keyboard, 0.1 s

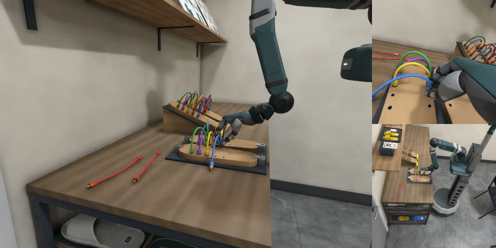R 129 251 750, -48 86 -20, -66 -20 72, 4, tips 16 37 125, 24 57 126, 7 57 126. Base. Camera 307, 0 25 97, 100 -1 0

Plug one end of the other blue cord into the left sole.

> x4 thumb 0 1 -1 index 0 -1 0 middle 0 -1 0
